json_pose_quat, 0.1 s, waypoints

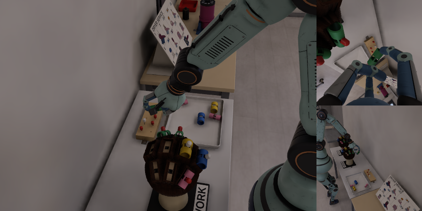R 406 -169 250, 41 -24 -88, 50 -75 44, 52, tips 0 29 103, 33 18 147, -30 18 147. Base. Camera 223 491 867, 21 -73 -65, -97 -23 -5
{"arm": {"position": [0.406, -0.169, 0.250], "rotation": [0.185, 0.921, 0.303, 0.162], "gripper": 0.052, "thumb": [0.000, 0.029, 0.103], "index": [0.033, 0.018, 0.147], "middle": [-0.030, 0.018, 0.147]}, "base": [0.000, 0.000, 0.000]}

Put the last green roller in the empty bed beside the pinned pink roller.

{"arm": {"position": [0.404, -0.153, 0.257], "rotation": [0.212, 0.904, 0.340, 0.151], "gripper": 0.048, "thumb": [0.000, 0.029, 0.102], "index": [0.029, 0.017, 0.147], "middle": [-0.027, 0.017, 0.146]}}
